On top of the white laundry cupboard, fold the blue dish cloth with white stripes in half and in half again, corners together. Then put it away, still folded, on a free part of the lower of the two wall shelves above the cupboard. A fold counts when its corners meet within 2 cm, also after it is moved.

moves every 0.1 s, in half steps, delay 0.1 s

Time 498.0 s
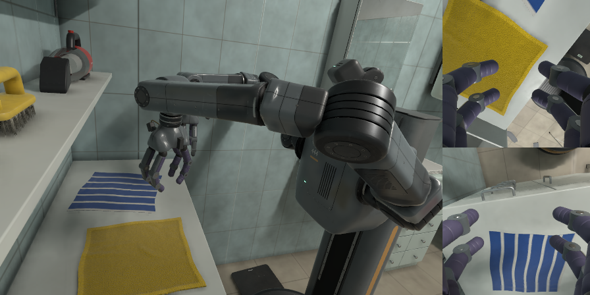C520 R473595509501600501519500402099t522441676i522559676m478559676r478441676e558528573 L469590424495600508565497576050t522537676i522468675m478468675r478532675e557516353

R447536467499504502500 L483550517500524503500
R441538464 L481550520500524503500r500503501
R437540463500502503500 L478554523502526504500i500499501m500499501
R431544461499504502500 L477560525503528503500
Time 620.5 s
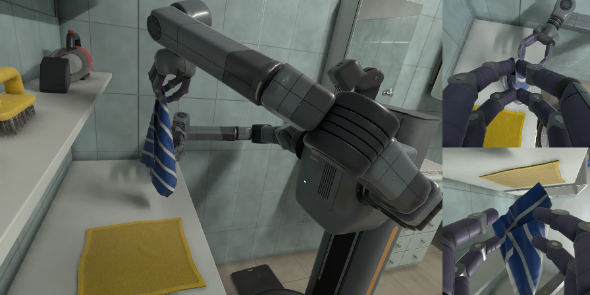C520 R454600496491529405600500491045t522468676i522532676m478532676r478468676e564591580 L460530456468575558588500548000t522507677i522489677m478495677r478507677e555520351

hold
hold
hold
hold
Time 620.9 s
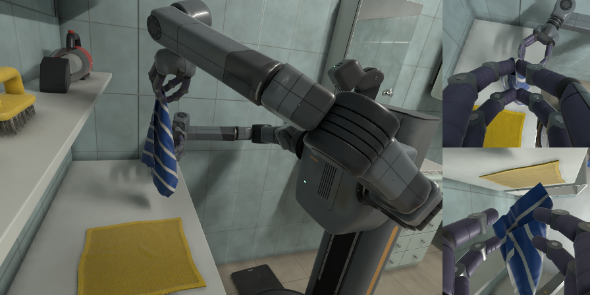C520 R454600496491529405600500491045t522468676i522532676m478532676r478468676e564591580 L460530456468575558588500548000t522507677i522489677m478495677r478507677e555520351

hold
R499488486500510500500t500505500i500496500m500495500r500504500
R497476472497518500500t500506500i500495500r500505500
R498472467497520500500t500506500i500495500m500494500r500505500
R500472469497520500500i500495500r500505500
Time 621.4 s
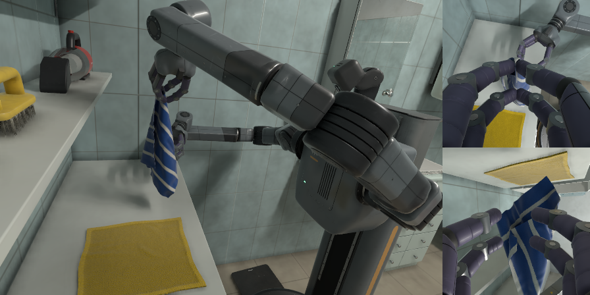C520 R453597494485529405599500484038t522472676i522529676m478528676r478470676e566593580 L460530456468575558588500548000t522507677i522489677m478495677r478507677e555520351

R498472467496520502500t500505498i500494498m500493498r500507498
R497472469496520502500t500501500i500498500m500499500r500502500e520506501
R497472469497520500500
R499472470497518500500
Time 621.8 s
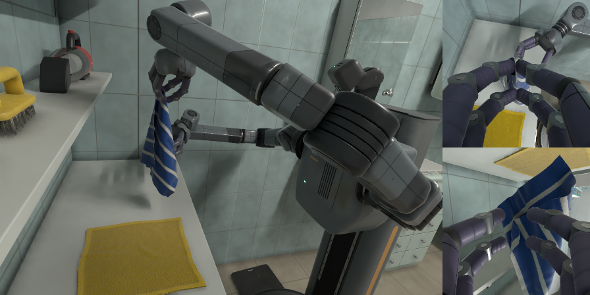C520 R452591487470526408595500469028t522477675i522524675m478523675r478477675e571596580 L460530456468575558588500548000t522507677i522489677m478495677r478507677e555520351

R500482482497512500500
hold
hold
hold
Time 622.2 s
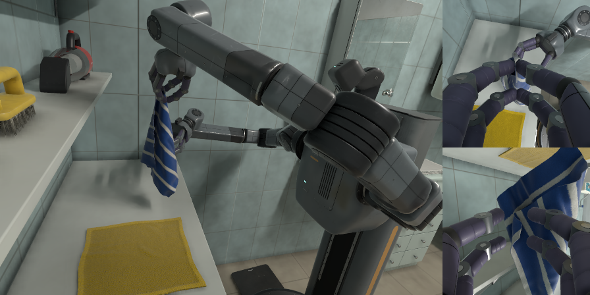C520 R451587483462525411592500460030t522476676i522525676m478524676r478475676e572596580 L460530456468575558588500548000t522507677i522489677m478495677r478507677e555520351

R501500498
hold
hold
hold
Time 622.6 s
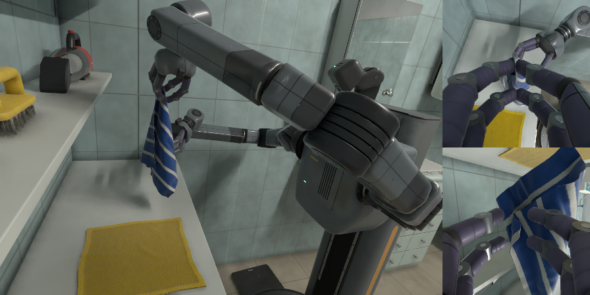C520 R451587483462525411592500461030t522475676i522525676m478524676r478475676e572596580 L460530456468575558588500548000t522507677i522489677m478495677r478507677e555520351

hold
hold
R496508489
R494516479
R494520476499498502500
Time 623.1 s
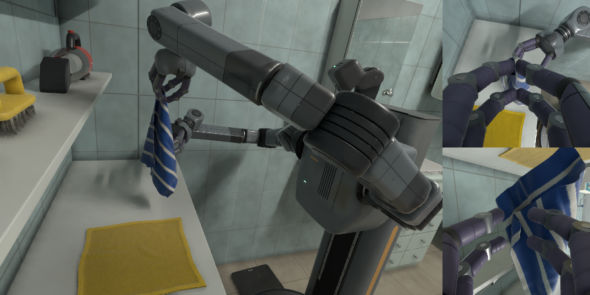C520 R451588482462525411592500461030t522475676i522525676m478524676r478475676e572596580 L460530456468575558588500548000t522507677i522489677m478495677r478507677e555520351

R492518478
R495512488
hold
hold
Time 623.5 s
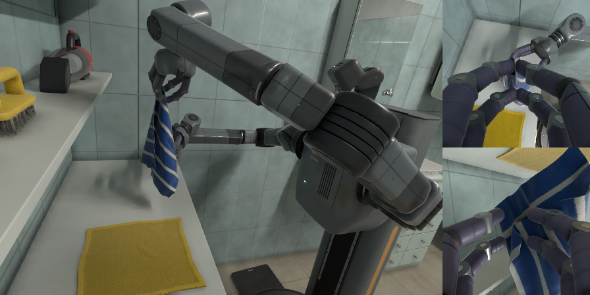C520 R450592477463524410592500462030t522475676i522525676m478524676r478475676e570595579 L460530456468575558588500548000t522507677i522489677m478495677r478507677e555520351

hold
hold
hold
R497498500t500506500i500495500m500495500r500505500
R494498501501500498500
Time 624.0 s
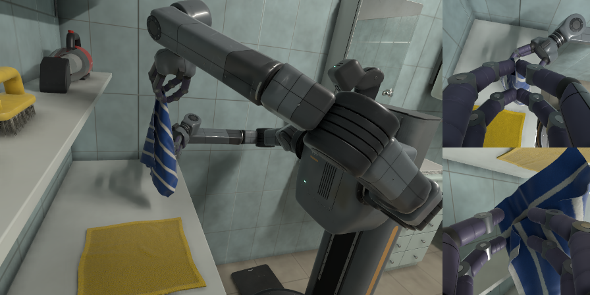C520 R449592478463524411592500461030t522476676i522525676m478524676r478475676e570596579 L460530456468575558588500548000t522507677i522489677m478495677r478507677e555520351

Rt500506500i500495500m500495500r500505500
Rt500506500i500495500m500495500r500505500
Rt500506500i500495500m500495500r500505500
Rt500506500i500495500m500495500r500505500
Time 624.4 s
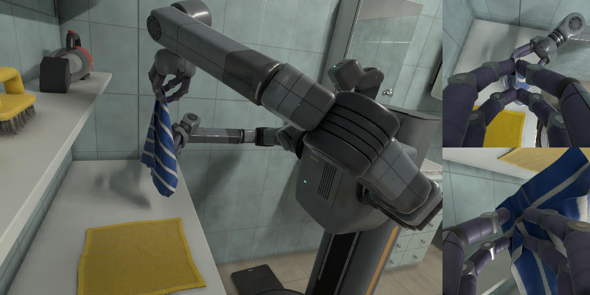C520 R449592478463525411592500461014t522484676i522518676m478518676r478482676e569595580 L460530456468575558588500548000t522507677i522489677m478495677r478507677e555520351

Rt500506500i500495500m500494500r500505500
Rt500506500i500495500m500494500r500505500
Rt500506500i500495500m500494500r500505500
Rt500506500i500495500m500494500r500505500
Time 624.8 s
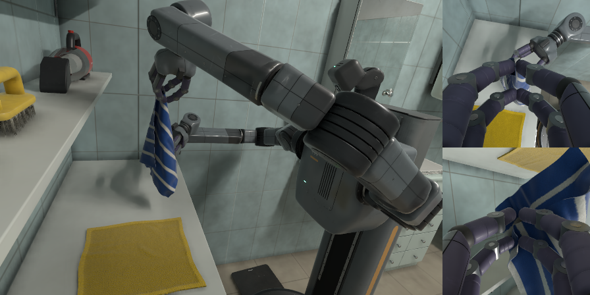C520 R449592478463525411592500461002t522491676i522513676m478512676r478487676e569595580 L460530456468575558588500548000t522507677i522489677m478495677r478507677e555520351

Rt500505500i500495500m500494500r500505500
Ri500494499m500493499r500506499
Ri500493499m500493499r500507499
Ri500492499m500496499r500503499
Ri500492498m500496498
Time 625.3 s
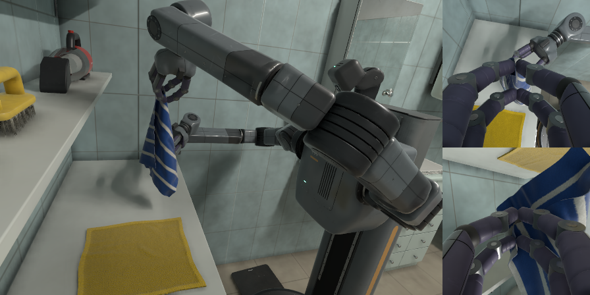C520 R449592478463525411592500461000t522495678i522510678m478508678r478489678e569595580 L460530456468575558588500548000t522507677i522489677m478495677r478507677e555520351

Rt500507497i500492496m500490496r500509496
Rt500515492i500481490m500479490r500521490
Rt500523487i500469482m500467481r500532482
Rt500528483i500462476m500460475r500540476
Rt500527484
hold
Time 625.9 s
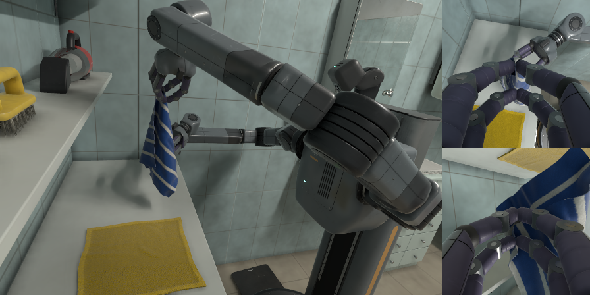C520 R449592478463525411592500461000t522496676i522509677m478507677r478490677e569595580 L460530456468575558588500548000t522507677i522489677m478495677r478507677e555520351

R500498500
hold
hold
hold
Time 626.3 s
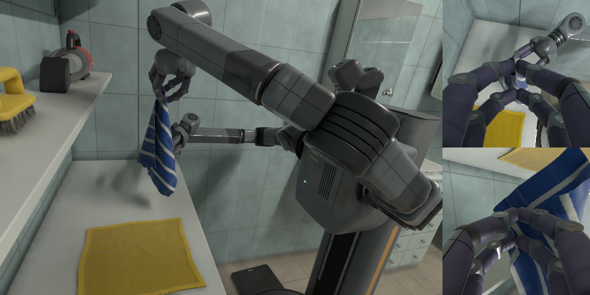C520 R449592478463525411592500461000t522496676i522509677m478507677r478490677e569595580 L460530456468575558588500548000t522507677i522489677m478495677r478507677e555520351

hold
hold
Rm500461475
hold
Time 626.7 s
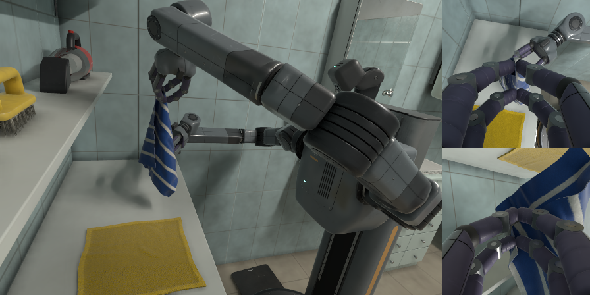C520 R449592478463525411592500461000t522496676i522509677m478507677r478490677e569595580 L460530456468575558588500548000t522507677i522489677m478495677r478507677e555520351

hold
hold
hold
hold
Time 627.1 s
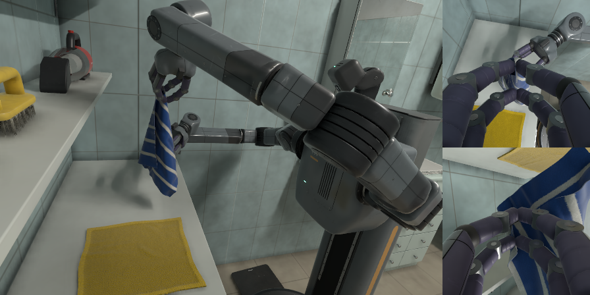C520 R449592478463525411592500461000t522496676i522509677m478507677r478489677e569595580 L460530456468575558588500548000t522507677i522489677m478495677r478507677e555520351

hold
hold
hold
hold
